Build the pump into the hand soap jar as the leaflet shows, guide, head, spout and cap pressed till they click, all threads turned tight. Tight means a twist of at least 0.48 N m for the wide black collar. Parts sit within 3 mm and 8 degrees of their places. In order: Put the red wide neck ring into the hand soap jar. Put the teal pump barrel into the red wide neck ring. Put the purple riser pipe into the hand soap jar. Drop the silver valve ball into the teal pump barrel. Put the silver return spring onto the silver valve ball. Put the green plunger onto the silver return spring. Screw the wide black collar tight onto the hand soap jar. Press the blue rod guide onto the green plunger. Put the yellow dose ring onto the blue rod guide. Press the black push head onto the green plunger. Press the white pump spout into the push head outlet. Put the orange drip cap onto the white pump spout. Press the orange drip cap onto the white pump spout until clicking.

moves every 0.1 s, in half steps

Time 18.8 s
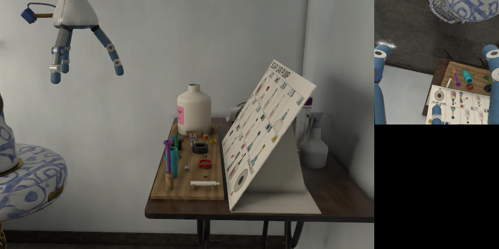C517 R443526439500600499532501595142t500418647i571541647m429541647e365465459

hold
B500502501
B501508504
B501516509
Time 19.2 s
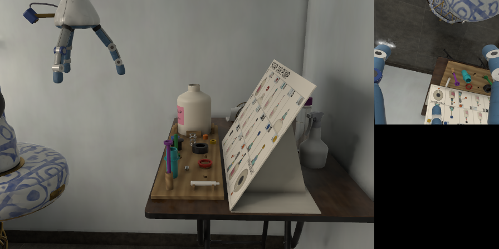C517 R444526440500600499531501595142t500418647i571541647m429541647e365465460

B501524513
B502531516
B502537519
B502543523
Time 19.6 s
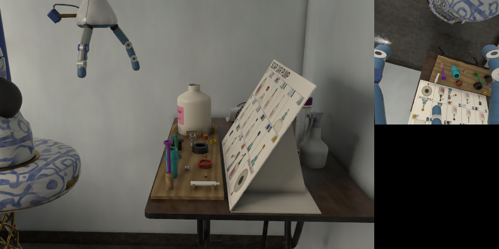C517 R451527460500600499526501597142t500418647i571541647m429541647e370465473

B503548525
B503551527
B503553528
B503554528
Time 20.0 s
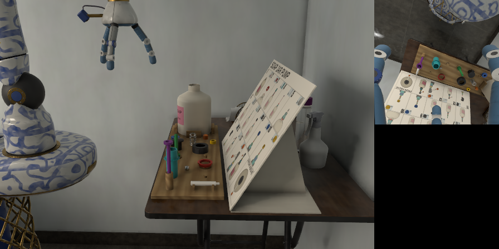C517 R458526485500600499519501598142t500418647i571541647m429541647e377465494

B502553528
B502551527
B503548526
B503544523
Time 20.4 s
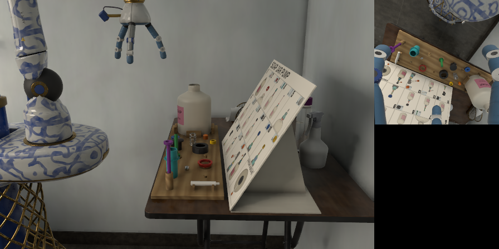C517 R464526517500600499510501600142t500418647i571541647m429541647e383465517

B502539520
B501533517
B501526514
B502518509
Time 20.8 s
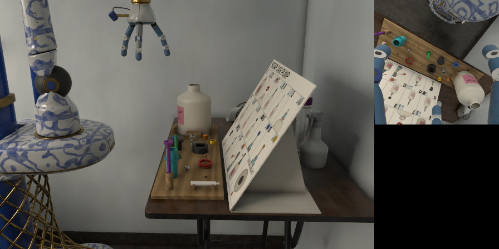C517 R466526535500600499505501600142t500418647i571541647m429541647e385465532

B501509505
hold
hold
hold
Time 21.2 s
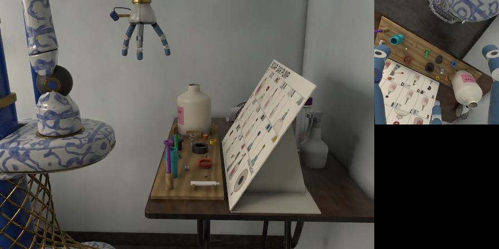C517 R466526536500600499504501600142t500418647i571541647m429541647e385465534

hold
hold
E498501
E481505
E452514
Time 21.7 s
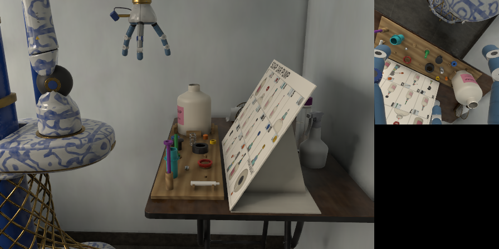C517 R466526536500600499504501600142t500418647i571541647m429541647e385465534

E421523
E402529
E404528
E426522
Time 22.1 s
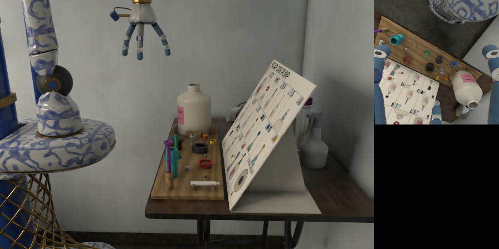C517 R466526536500600499504501600142t500418647i571541647m429541647e385465534

hold
hold
hold
hold
hold
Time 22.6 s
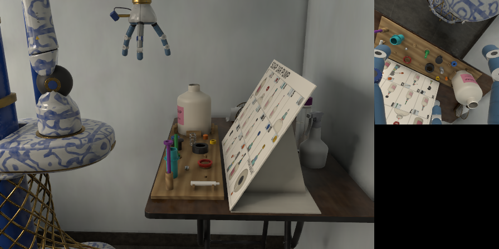C517 R466526536500600499504501600142t500418647i571541647m429541647e385465534

hold
hold
R509514496500504500500t500505500i496498500m504498500
R518532490500508500500t500510500i491495500m509495500
R535558483500512500500t500511500i490494500m510494500
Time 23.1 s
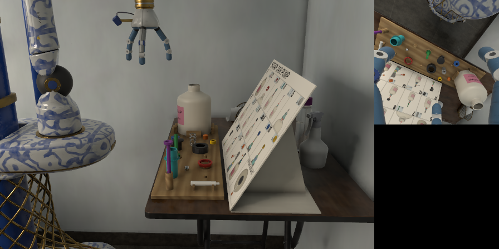C517 R469531535500600499508501600132t500426647i564537647m436537647e387465534

R546578476500516500500t500510500i491495500m509495500
R553590471500518500500t500507500i491495500m509495500
R555592470500518498500t500505500i491495500m509495500
R555592470500518498500t500505500i491495500m509495500
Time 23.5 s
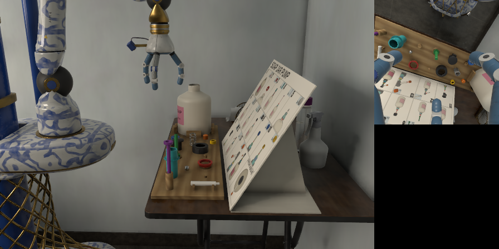C517 R481551529499600500521500598108t500435647i553531647m447531647e402466537

R557592468500520498500t500506500i491495500m509495500
R557592468499518496500t500507500i491494500m509494500
R559592469499518496500t500508500i491494500m509494500
R559592469500518498500t500508500i490494500m510494500
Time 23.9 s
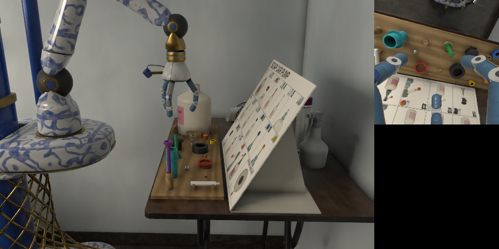C517 R493571523499600500534500594086t500444647i542524647m458524647e421470538

R559592467500518498500t500508500i490495500m510495500
R559592467499518496500t500508500i495498500m505498500
R559592467499518496500t500509500i496498500m504498500
R557590470500518498500t500503499i498499499m502499499
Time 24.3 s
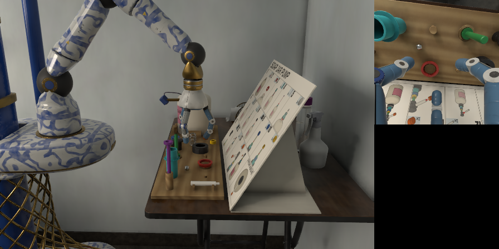C517 R506592516499600500547500588068t500455647i535520647m465520647e441481536

R554584473500518498500t500507499i488493497m512493497
R539564480499514496500t500502500i500499500m500499500
R524542487499508496500t500505500
R511520496i505503501m495503501
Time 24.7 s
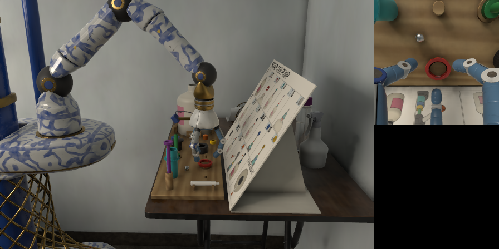C517 R513604512499600500554500584061t500459647i533518647m467518647e453491533

R504506499
hold
hold
R500510502
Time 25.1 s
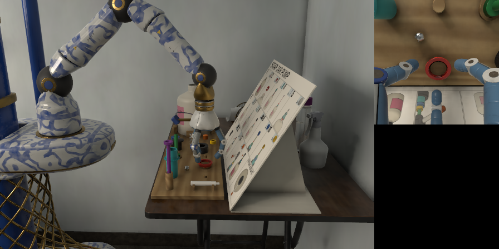C517 R514604512500600500554500584062t500461646i534520647m466520647e454491533

R501518504
R501522504
R500522502
R500516500
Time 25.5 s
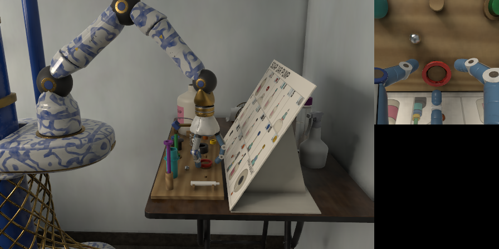C517 R514609513500600500554500584062t500461646i534520647m466520647e456493533

R498510498
hold
R500502500
hold
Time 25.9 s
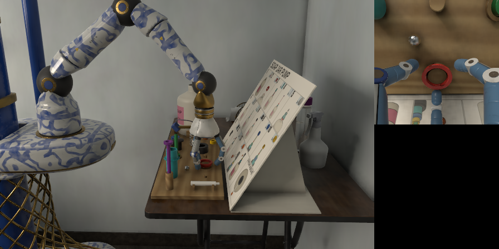C517 R514610513500600500554500584062t500461646i534520647m466520647e456494533

hold
Rt500502500i498498500m502499500
Rt500508500i493496500m507496500
Rt500512500i490494500m510494500
Rt500503500i496498499m504497499
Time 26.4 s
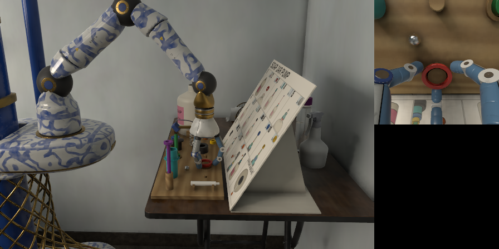C517 R514610513500600500554500584046t500470646i527515647m472516647e456494533

Rt500501500i499499500m501499500
Rt500502499i498499499m503498499
Rt500506498i493496498m507496498
Rt500505499m507496498
hold
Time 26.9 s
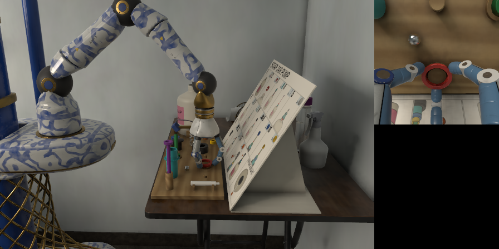C517 R514610513500600500554500584044t500471646i526515646m473515646e456494533

R500498500
hold
R500492500
R500486500
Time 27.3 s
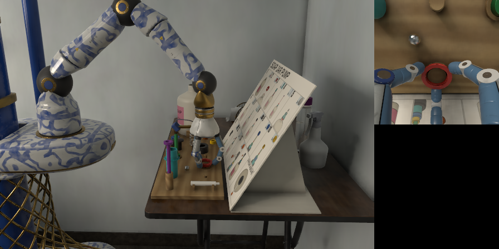C517 R514610513500600500554500584044t500471646i526514646m473515646e456494533

R500478500e494492509
R498470502
R498456519
R497444535
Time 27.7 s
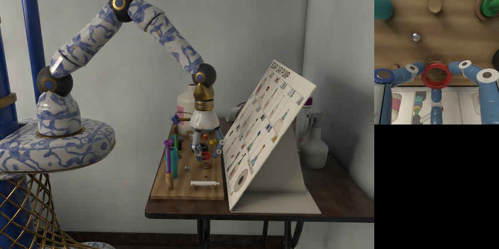C517 R514603514500600500554499584044t500471646i526514646m473515646e453490535

R496434558
R495428575
R493428585
R493430587
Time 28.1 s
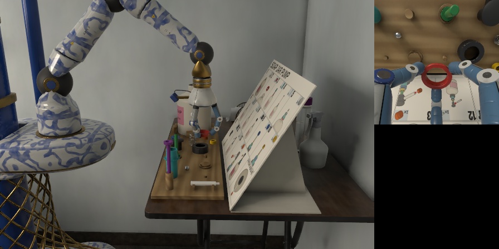C517 R512588529501600500554500584044t500471646i526514646m473515646e444483542

R494432589500500502500
R494436591
R493440593
R493442595
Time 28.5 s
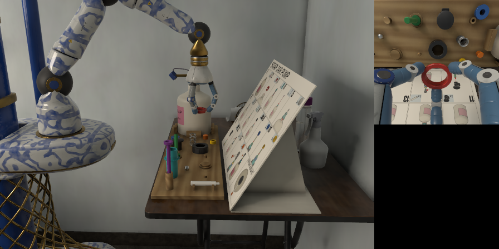C517 R511573549500600500554500584044t500471646i526514646m473515646e436478549

R494446597
R492450598
R492452600
R492454602t500504499i495498499
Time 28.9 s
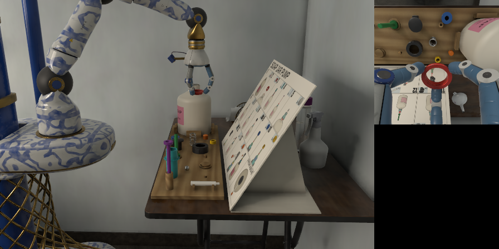C517 R509562571500600499554500584044t500471646i526514646m473515646e433477554

R493460604e498510539
R491466606
R491474606
R494482597
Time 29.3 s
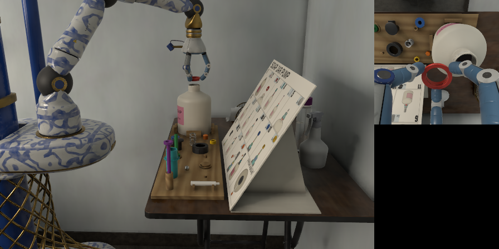C517 R507554594500600499554500584044t500471646i526515646m473515646e433480563

R495496573
R495504546
R498504521
hold
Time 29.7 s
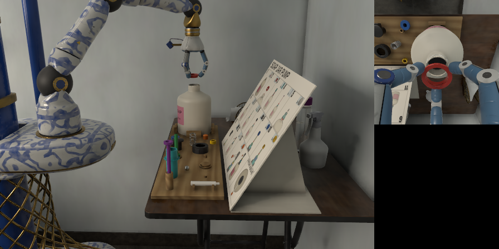C517 R506554605500600499554500584044t500471646i526515646m473515646e435483568

hold
hold
R504508499501498506500
R508518498502498512500
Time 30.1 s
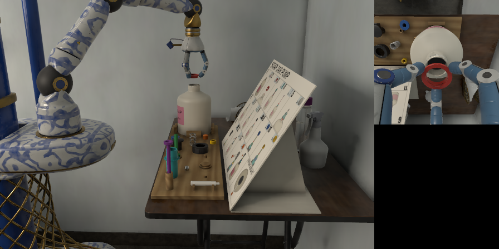C517 R506555605498600500554501584044t500471646i526515646m473515646e436484568

R508526498502500518500
R504526499500500520500
R504522499502500518500
R502516500502500512500
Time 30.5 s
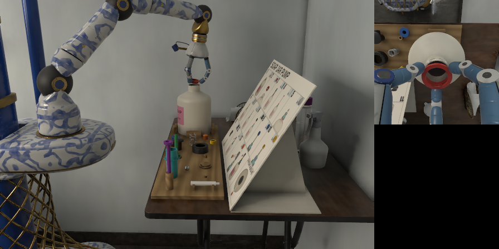C517 R508560605485599501553507584044t500471646i526515646m473515646e444491570

R500510500
R500506500
R504504499
R506502499
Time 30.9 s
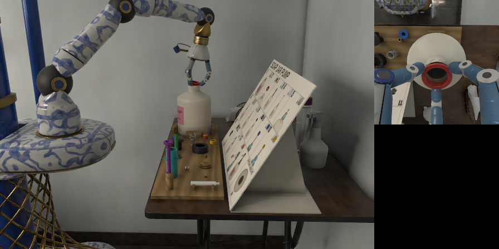C517 R508562605483599501553508584044t500471646i526515646m473515646e445492570

R506500499
R506500499
R504504499499500494500
R500508500498500488500
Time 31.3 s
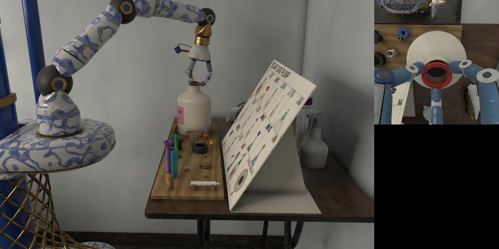C517 R509562605484599501553508584044t500470646i527514647m475514646e446493570

R494506499498500482500
R492506500500500480500i492498498m504498499
R492506500498500482500
R494506499500500488500
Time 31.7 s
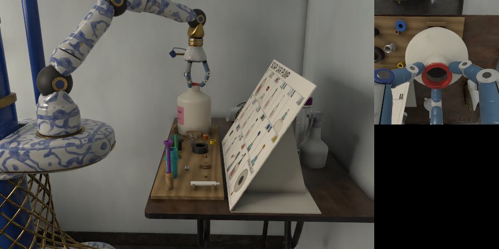C517 R508564605497600500554501584044t500471646i526515646m474515646e438486569

hold
hold
hold
Rt500502499i497498499m503498499
Rt500501500i500500501m501500500
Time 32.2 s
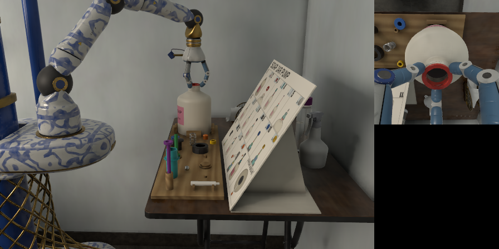C517 R507564605500600501554500584044t500471646i526516646m473516647e437485569

Rt500499500i501501500m499500500
Rt500498500i501501500m499501500
Rt500497500i502501499m498501500
Rt500497500i502501500m497501500
Rt500497500i502501500m497501500
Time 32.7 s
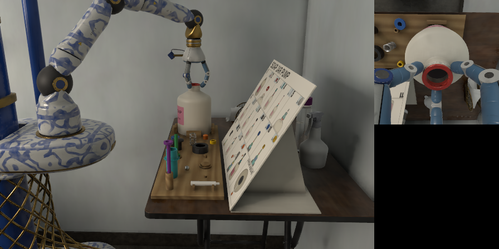C517 R507564605500600500554500584051t500468646i528517647m470517647e437485569

Rt500497500i502501500m499501500
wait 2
Ri501500500
R500498500
R500496500
R500494500
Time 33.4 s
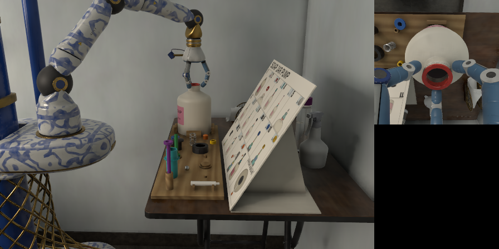C517 R507564605500600500554500584054t500465646i530518647m469518647e437485569

R500488500
R500482500t500499500
R498478490
R494474473
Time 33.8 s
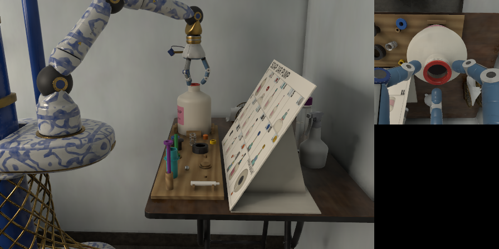C517 R507560604500600501554500584055t500465646i530518647m469518647e436484568

R491478447
R487488417
R483502397
R480510392
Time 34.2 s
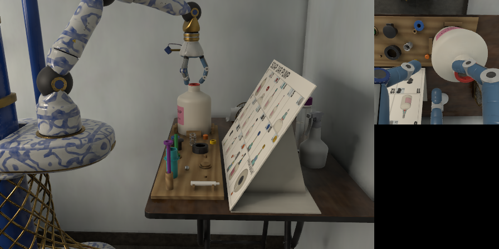C517 R504558588500600501554499584055t500465646i530518647m469518647e431477559

R480516394498502500500e470476465
R482520393
R482524393498500500500
R482526393
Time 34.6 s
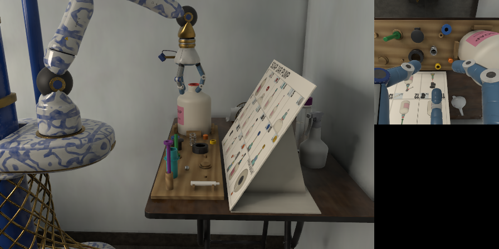C517 R500563564500600501554499584055t500465646i530518647m469518647e425473551

R480526394
R481526396
R481528396
R482528395
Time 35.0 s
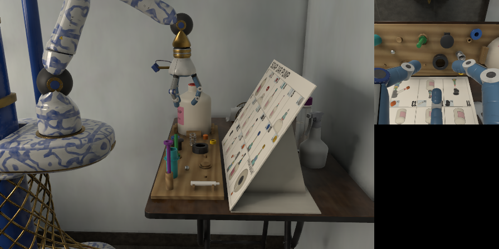C517 R496569541500600501554500584055t500465646i530518647m469518647e423471544

R482528395
R481530396
R481532396
R482532395
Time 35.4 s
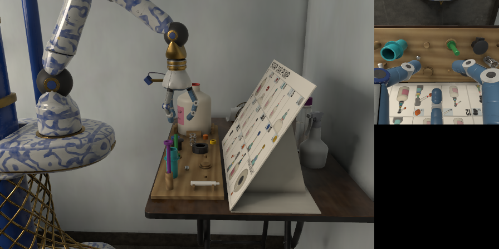C517 R493575521500600501554500584055t500465646i530518647m469518647e425472538

R483534399
R482534402e528514476
R485532419498500498500
R491528449
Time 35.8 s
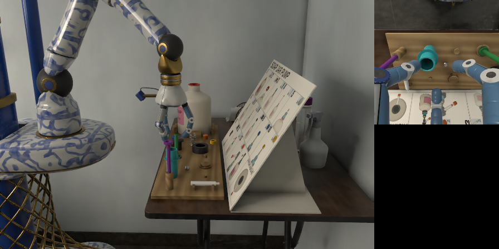C517 R489583498500600501554499584055t500465646i530518647m469518647e431475532

R495518475
R498508490
hold
hold
hold
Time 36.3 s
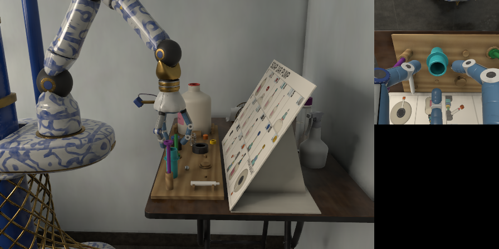C517 R488586494500600500554500584055t500465646i530518647m469518647e433476531

hold
R500512502t500502500i498498500m503498500
R500526502m503498499
R500534502t500504499i494496498m506496498
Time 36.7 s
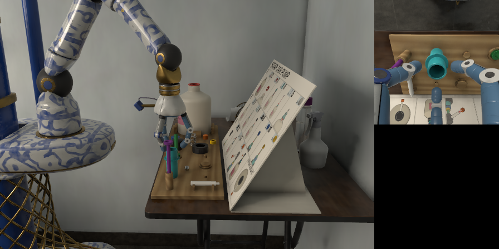C517 R488589495500600500554500584050t500466646i529516646m472516646e434477530

R500534500t500499500i499500500m501500500
R500524500t500503499i496498499m504498499
R500514500t500501501i501501501m499501501
Rt500502500i498499500m502499500
